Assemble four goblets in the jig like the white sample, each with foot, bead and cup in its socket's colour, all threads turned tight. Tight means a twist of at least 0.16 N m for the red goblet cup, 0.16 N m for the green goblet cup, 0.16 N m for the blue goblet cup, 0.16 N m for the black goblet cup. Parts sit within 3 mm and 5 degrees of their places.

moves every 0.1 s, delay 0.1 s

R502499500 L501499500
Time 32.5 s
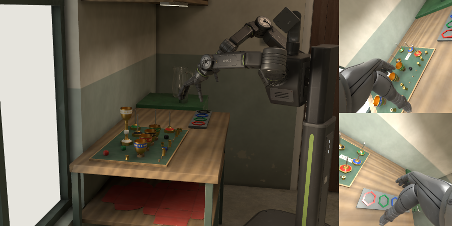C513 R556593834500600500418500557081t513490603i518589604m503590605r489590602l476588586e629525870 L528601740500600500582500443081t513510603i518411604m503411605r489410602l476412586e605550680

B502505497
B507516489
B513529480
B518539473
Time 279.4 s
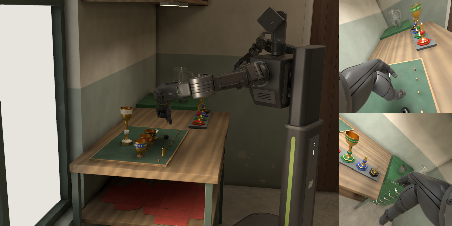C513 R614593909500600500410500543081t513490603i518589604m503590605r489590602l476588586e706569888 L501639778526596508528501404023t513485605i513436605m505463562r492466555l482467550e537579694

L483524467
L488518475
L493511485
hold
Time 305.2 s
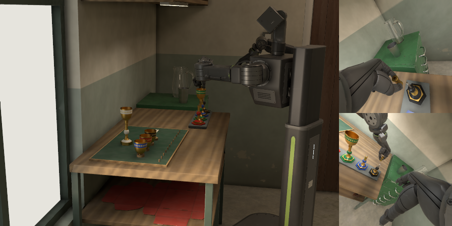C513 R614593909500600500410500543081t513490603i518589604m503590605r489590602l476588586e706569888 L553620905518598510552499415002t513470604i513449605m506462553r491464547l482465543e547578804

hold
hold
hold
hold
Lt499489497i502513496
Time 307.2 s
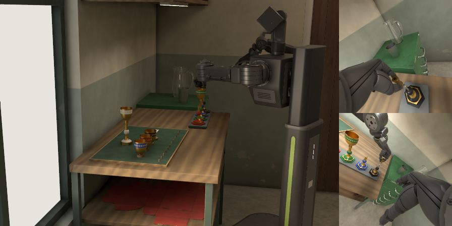C513 R614593909500600500410500543081t513490603i518589604m503590605r489590602l476588586e706569888 L554621907518598511553500415003t513471605i513449605m506462553r491464547l482465543e550579806

L502504499
L501505499
L501505498
L501505498
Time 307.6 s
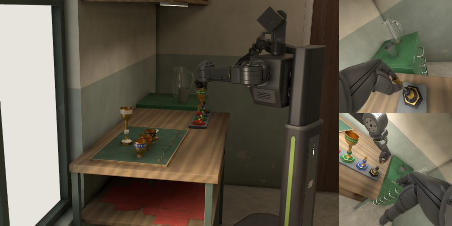C513 R614593909500600500410500543081t513490603i518589604m503590605r489590602l476588586e706569888 L555623907518598511553500415003t513471605i513449605m506462553r491464547l482465543e550580807

hold
hold
hold
hold
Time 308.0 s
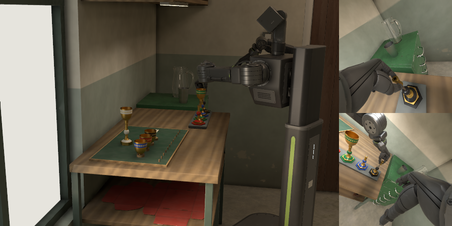C513 R614593909500600500410500543081t513490603i518589604m503590605r489590602l476588586e706569888 L555625907518598511553500415003t513471605i513449605m506462553r491464547l482465543e551581807

hold
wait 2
L500505499
L500512499
L500520498
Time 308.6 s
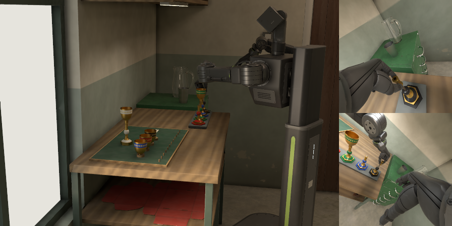C513 R614593909500600500410500543081t513490603i518589604m503590605r489590602l476588586e706569888 L555625907518598511553500415003t513471605i513449605m506462553r491464547l482465543e551581807

L500523498
L500521498
L500516499t501490497i502509497
L501510498t500497499i500503499
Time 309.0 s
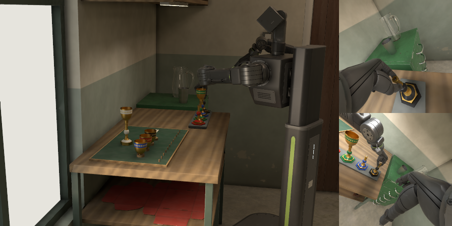C513 R614593909500600500410500543081t513490603i518589604m503590605r489590602l476588586e706569888 L555632907518598511553500415003t513471605i513449605m506462553r491464547l482465543e551585807

L500505498t500501500i500499500
L500502498t500501500
Lt500502500i500498500
Lt500502500i500498500
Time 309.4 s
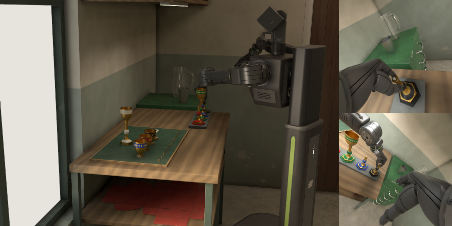C513 R614593909500600500410500543081t513490603i518589604m503590605r489590602l476588586e706569888 L555634907518598511553500415006t513473605i513447606m506462553r491464547l482465543e552586807

Lt500507500i499495500m500500501r500501501l500500501
Lm500500502r500501504l500501503
Li500497500m500502506r500501503
Lm500501504r500501505l501501504
L499495497t500500499m500502504r500501504l500500503
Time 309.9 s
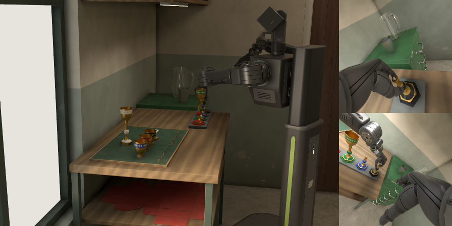C513 R614593909500600500410500543081t513490603i518589604m503590605r489590602l476588586e706569888 L555635907518598511553500415014t513479605i512443606m506463555r491465550l481466545e552586807

L496487496m500501503r500501504
L493476494r500500502l500500501
L491467492e489481496
L492464493m499499501r500500501
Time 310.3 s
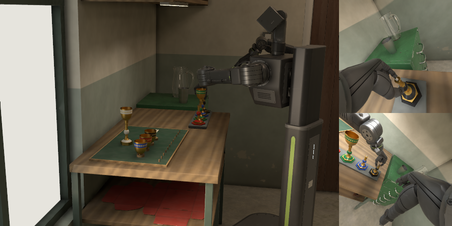C513 R614593909500600500410500543081t513490603i518589604m503590605r489590602l476588586e706569888 L554632907518598511553500415013t513479604i513442606m506465560r491466555l481466548e551585806

L494467494l501500501
L497475496m500499501
L499485497m500499502
L500493498l500501501
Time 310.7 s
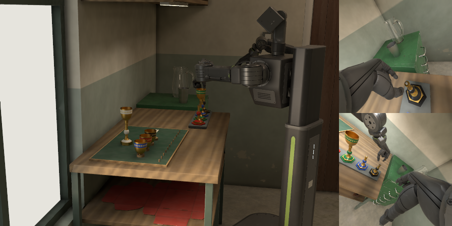C513 R614593909500600500410500543081t513490603i518589604m503590605r489590602l476588586e706569888 L552621905518598511553500415014t513479604i513442606m505464561r491466556l482466549e548579805

hold
hold
hold
Lt500501500i500499500
Lt500507502i501491502m500499510
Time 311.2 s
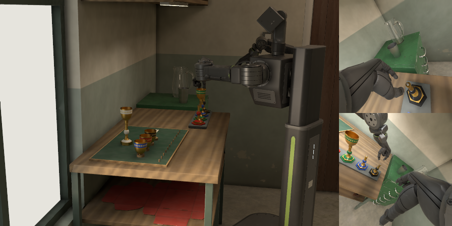C513 R614593909500600500410500543081t513490603i518589604m503590605r489590602l476588586e706569888 L552620905518598511553500415014t513479604i513442606m505463562r491466556l482467550e547578805

Lt500518502i502481501m499489528
Lt500526500i505475499m499464539
Lt500523497i505479497m500454530
Li505488497m501465514
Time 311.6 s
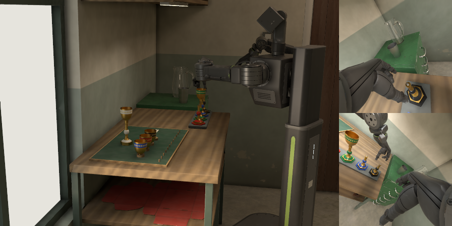C513 R614593909500600500410500543081t513490603i518589604m503590605r489590602l476588586e706569888 L552620905518598511553500415047t512496606i515423607m504452592r491466556l482467550e547578805

Lt500506498m501480501
Lm501490499
hold
Lm500497500
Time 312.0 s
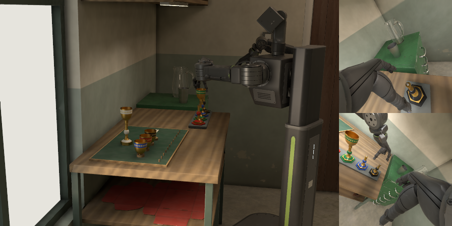C513 R614593909500600500410500543081t513490603i518589604m503590605r489590602l476588586e706569888 L552620905518598511553500415081t512510603i520414605m505413605r491466556l482467550e547578805

L499498497t500492501i500501500m500505500
L494494492t500491501i500503500
L488488484m500506500
L480480474500499501500i500499499m500505501
L472474465499498501500i500497498m500504500
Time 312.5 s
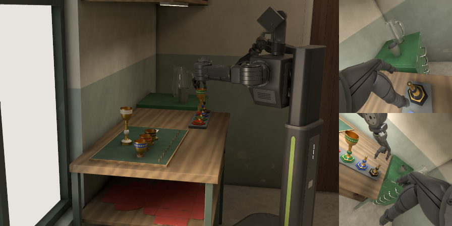C513 R614593909500600500410500543081t513490603i518589604m503590605r489590602l476588586e706569888 L551619904518598511553500415071t513502604i519420607m505416605r491466556l482467550e545578803

L467468457499498502500
L463466452498497502500t500497501i501494498m500501500e467482460
L461467447498497502500t500492501i500496499m500503500r500500498l500500499e467483455
L460473444498497501500t500500501i501497498m500500501r500499500l501500500e469485452
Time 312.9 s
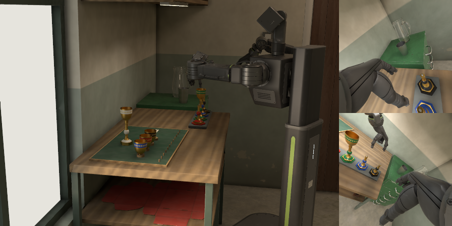C513 R614593909500600500410500543081t513490603i518589604m503590605r489590602l476588586e706569888 L542611894516598511554501416068t513501604i519421607m505420605r491466556l482467550e535574792

L460484441498497501500t500503500i500498499m500499500e471491449
L460496439498497501500i500498499r500500501
L460506437498496502500i500497498
L461512436498496502500i501497498
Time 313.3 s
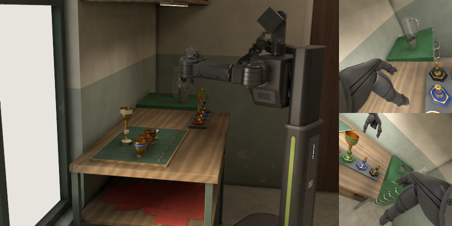C513 R614593909500600500410500543081t513490603i518589604m503590605r489590602l476588586e706569888 L528603875513599510558501418068t512501605i519421607m505420605r492466556l483467550e525570776

L463514436497496502500i501496498
L464515435497497502500t500497500i500494498m500502500r500500499
L466516435497497501500t500492501i500497499m500505500r500500498l500500498e492506440
L466516434498496501500t500488501i500499500m500507500r500500497e496504439
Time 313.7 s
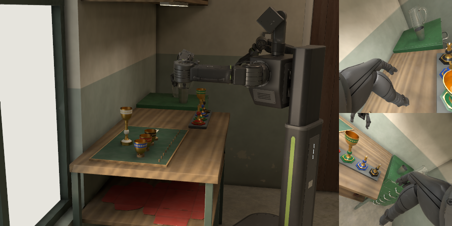C513 R614593909500600500410500543081t513490603i518589604m503590605r489590602l476588586e706569888 L516607855510599509561501421068t512501605i520420607m505420605r492466556l483467550e519573757

L468516433498496501500t500490500i500501500m500505500l500500498
L469516433498496502500t500493500i500501500m500502500r500500498l501500498
L471515432497497502500t500510499i500500499m500494500r500500502l500500502
L472515432497496502500t500512499i501498498r500500502l500500502
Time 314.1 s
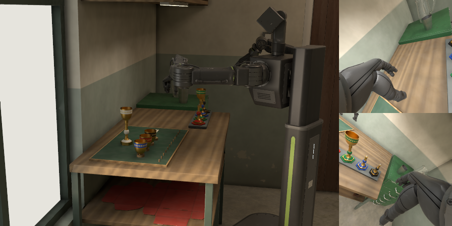C513 R614593909500600500410500543081t513490603i518589604m503590605r489590602l476588586e706569888 L506612838509599508564501423053t513489606i519421607m505427605r492466553l482467548e518575737

L474514432i501498498
L475515432498496502500i500499499r500500501l500500501
L476515431498496502500
L478515430497496502500t500501500
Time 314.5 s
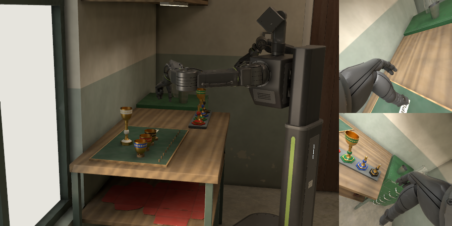C513 R614593909500600500410500543081t513490603i518589604m503590605r489590602l476588586e706569888 L496617814506600506567501426067t512500605i520420605m505421605r492466555l482467550e522577719

L480515430497496502500
L481515430
L482515430498496502500
L483515429498496502500
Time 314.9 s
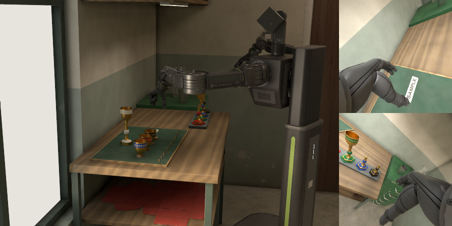C513 R614593909500600500410500543081t513490603i518589604m503590605r489590602l476588586e706569888 L489622792503600504570500429068t512501605i520420605m505421605r492467555l482467550e530577702

L485515429498496502500
L487514429497496501500
L488514429497496501500
L490514432
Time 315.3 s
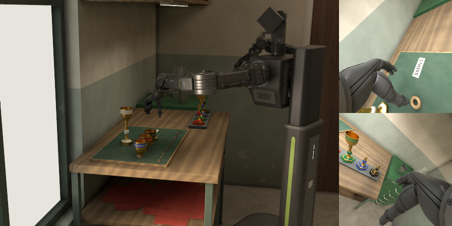C513 R614593909500600500410500543081t513490603i518589604m503590605r489590602l476588586e706569888 L483627769501600502573501431068t512501605i520420605m505421605r492467555l482467550e540575690

L491514438498498501500
L493514447499498501500e521497483
L495513459
L497511470
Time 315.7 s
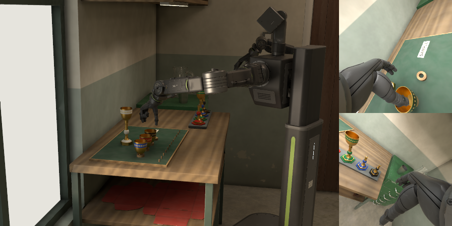C513 R614593909500600500410500543081t513490603i518589604m503590605r489590602l476588586e706569888 L480631751501600500574500433068t512501605i520420605m505421605r492467555l482467550e549572683

L499508482
hold
hold
hold
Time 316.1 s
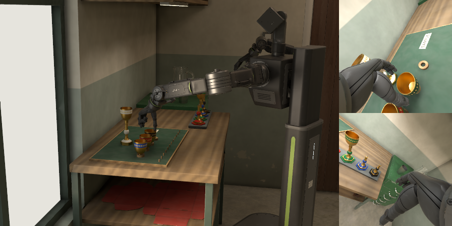C513 R614593909500600500410500543081t513490603i518589604m503590605r489590602l476588586e706569888 L479635742500600500575500434068t512501605i520420605m505421605r492467555l482467550e552572681

hold
hold
hold
L502499501
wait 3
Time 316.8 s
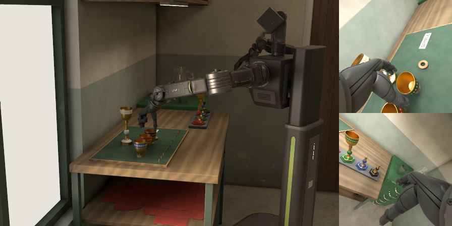C513 R614593909500600500410500543081t513490603i518589604m503590605r489590602l476588586e706569888 L479635742500600500575500434068t512501605i520420605m505421605r492467555l482467550e552572681

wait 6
L503505503
L506510506
L507514507
L506515505t500498500i500503500m500502500
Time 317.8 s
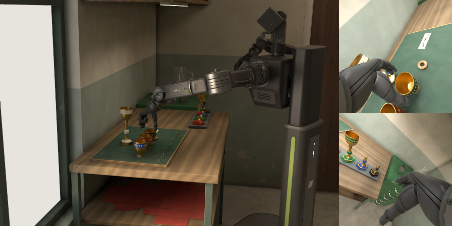C513 R614593909500600500410500543081t513490603i518589604m503590605r489590602l476588586e706569888 L480637743500600500575500434068t512501605i520420605m505421605r492467555l482467550e551572681

L504512503t500495500m500503500
L502508501t500498500i500502500m500501500
hold
L501502500
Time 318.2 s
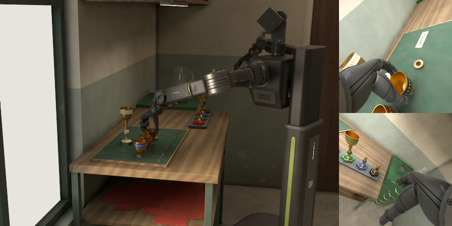C513 R614593909500600500410500543081t513490603i518589604m503590605r489590602l476588586e706569888 L481641744500600500575500434063t513498605i520422605m505423605r492467555l482467550e551572681

hold
Lt500498500i500503500m500503500
Lt500496500i500506500m500505500
Lt500495500m500505500
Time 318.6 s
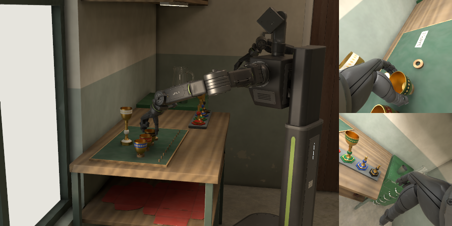C513 R614593909500600500410500543081t513490603i518589604m503590605r489590602l476588586e706569888 L481641744500600500575500434063t513498605i520423605m505423605r492467555l482467550e550573681

Lt500496500i500506500m500505500
Lt500496500m500505500
Lt500497500i500502500m500502500
Lt501487499i500506500m500506499r500499498l500500498
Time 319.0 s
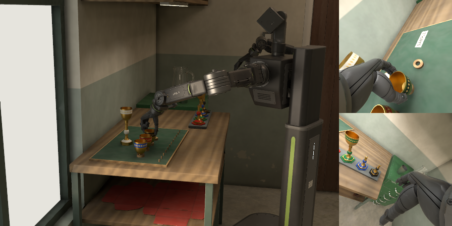C513 R614593909500600500410500543081t513490603i518589604m503590605r489590602l476588586e706569888 L481641744500600500575500434051t513493605i520430605m505429605r492467555l482467550e550573681

Lt501479497i500510499m500509498r500500497l501500498
Lt501481497
Lt501485498i499509499r500500498l501500498
Lt501490499i499507499m500506499r500500498
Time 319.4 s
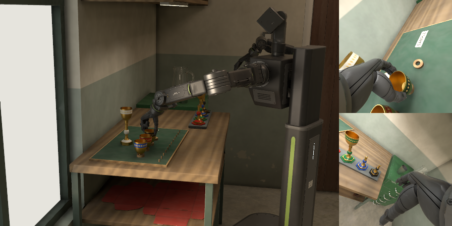C513 R614593909500600500410500543081t513490603i518589604m503590605r489590602l476588586e706569888 L481642744500600500575500434047t513490604i520432605m505431605r492466552l483467547e550573681

Lt501493500i499505500m500505500r500500498l500500498
Lt500494500i499504500m500504500r500500498l500500498
Lt500495500i499503500m500503500
Lt500496500i500502500m500502500r500499499l500499499
L501494499t500496500r500499501l500499501
L501485499t500495500
L501473503t500494500i500503500
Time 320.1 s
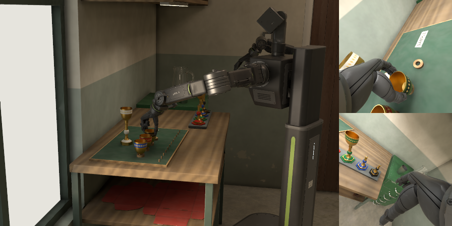C513 R614593909500600500410500543081t513490603i518589604m503590605r489590602l476588586e706569888 L481641744500600500575500434048t513492605i520432605m505431606r492466550l482466545e550573681

L502463510t500493500i499504500m500503500
L503459523500501500500m500504499r500500499l500500499
L505461539500503500500
L508469554500505500500
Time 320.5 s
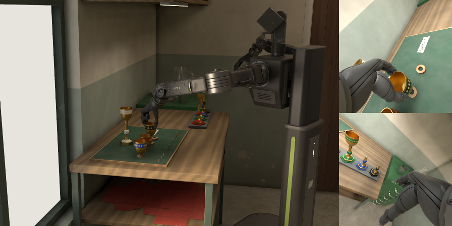C513 R614593909500600500410500543081t513490603i518589604m503590605r489590602l476588586e706569888 L481634746500600500575500434048t512492605i520432606m505431606r492466551l482466546e551572681

L510478565500506500500
L512485571500507501500t501492499r499499499
L514489573500508501500e463508536
L516491573501508501500l500499499e462507540
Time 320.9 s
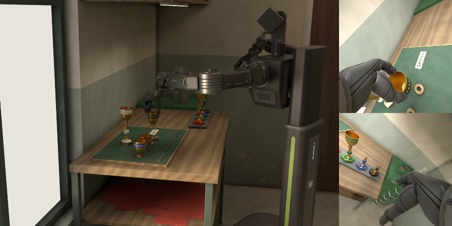C513 R614593909500600500410500543081t513490603i518589604m503590605r489590602l476588586e706569888 L484624765500600500571499430048t512492605i520432606m505431605r492465550l482466545e543574687

L518492573501509500500t500493500e463504544
L519492573501508500500t500495500i500503500m500502500l501500500
L520492573500509500500t500496500i500502500r500500501l501501501
L522492572500508500500r500501502l501501502
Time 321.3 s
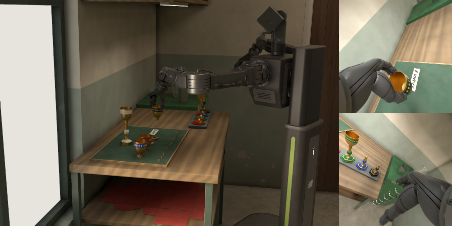C513 R614593909500600500410500543081t513490603i518589604m503590605r489590602l476588586e706569888 L489621788500600500565500424048t513492604i520432606m505431605r491465549l482465545e532576701

L523492571500508500500
L525491570501508500500t500495500l500500501
L526492570501508501500e481501559
L528492570501508501500e484498562
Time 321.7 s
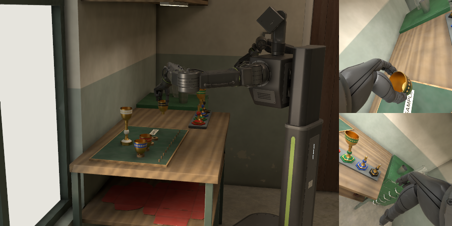C513 R614593909500600500410500543081t513490603i518589604m503590605r489590602l476588586e706569888 L496619811500600499557499418048t513492604i520432606m505431606r491466551l482466547e523577718

L529492569501508501500t500494500
L531492568501508500500i500503500
L532491567501509500500r500500499l500500499
L534491567501509500500i499504499m501503499
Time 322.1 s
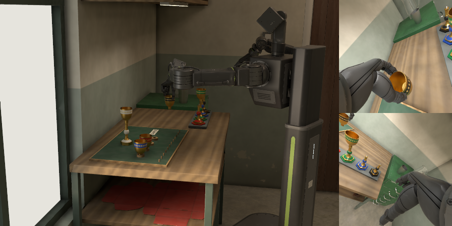C513 R614593909500600500410500543081t513490603i518589604m503590605r489590602l476588586e706569888 L504617834500600500550500413048t513492605i520432606m505431606r491466551l482466547e518577738

L535492566501508500500
L536492565501508500500e510497567
L537492564501508501500e514494565
L539492564501508501500t501492500i500503500m500503500e519493565
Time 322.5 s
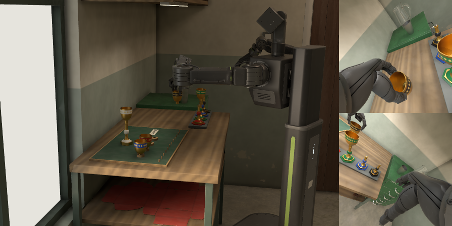C513 R614593909500600500410500543081t513490603i518589604m503590605r489590602l476588586e706569888 L515615855500600500542499409048t513492605i520432605m506431605r491466550l482466546e519576758

L540492563501508501500r500499499
L541492562501508500500
L542492561501508500500l501499499
L543492559501508500500
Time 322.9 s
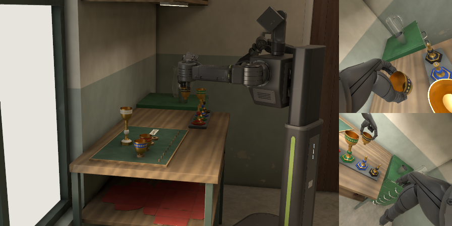C513 R614593909500600500410500543081t513490603i518589604m503590605r489590602l476588586e706569888 L528612876500600499534499406048t513491605i520432605m506431605r491465550l482466546e526574779

L544492558501508501500
L543493553501507501500m500504499
L539493547501505501500
L533494538
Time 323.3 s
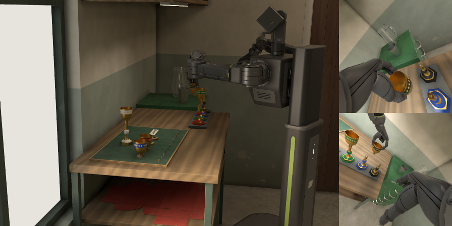C513 R614593909500600500410500543081t513490603i518589604m503590605r489590602l476588586e706569888 L542610895500600499525499403048t513491605i520432605m506431605r491465550l482466545e539574797

L525495529501502500500
L517496519t500492499i499505499r500500499
L509497510
Li499504500
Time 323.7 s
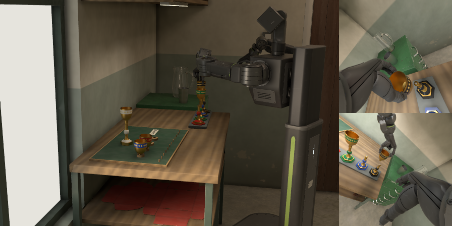C513 R614593909500600500410500543081t513490603i518589604m503590605r489590602l476588586e706569888 L551609906500600499522499402048t513491605i520432605m506431605r491465549l482466545e552572808

Lt500493500
Lt500494500i500503500m500502500
Lt500495500r500500501l500500501
Ll500501501
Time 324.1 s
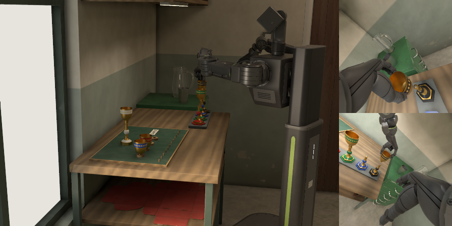C513 R614593909500600500410500543081t513490603i518589604m503590605r489590602l476588586e706569888 L552609907500600500522500402048t513492605i520432605m506431605r491465549l482466545e554572809

Lt500494500
L500499497
hold
L499499497t501493500m500503500
